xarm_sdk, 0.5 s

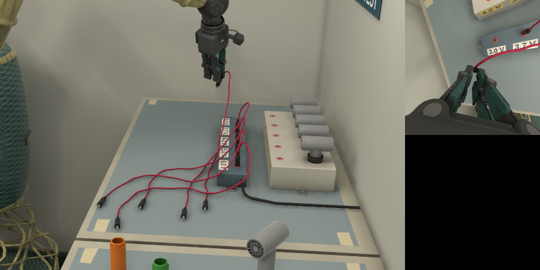R 746 -19 168, 8 36 -93, -55 -77 -34, 11. Camera 644 -1654 627, 4 93 -37, 100 -3 3
arm.set_servo_cartesian([745.8, -18.8, 168.4, -159.9, 7.8, -32.7])
arm.set_gripper_position(81)

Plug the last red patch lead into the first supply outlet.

arm.set_servo_cartesian([763.7, -49.9, 174.1, -168.7, -6.1, -19.4])
arm.set_gripper_position(0)
